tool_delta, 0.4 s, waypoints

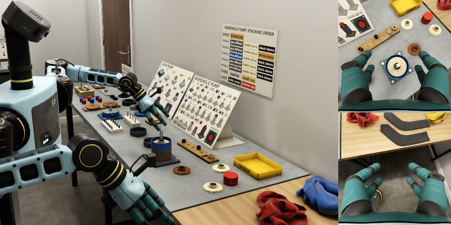R -24 467 724, 62 77 18, 27 0 -96, 56, tips 19 -36 131, 19 36 131, -19 36 131, -19 -36 131. L -28 529 1547, 64 76 -6, -9 0 -100, 97, tips 19 57 131, 19 -56 132, -19 -56 132, -19 56 132. Base. Camera 708, 0 30 95, 100 0 0

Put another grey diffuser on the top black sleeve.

R500500500500500500501t500500500i500501500m500501500r500500500 L483423464523500472504t500501500i500497500m500497500r500503500
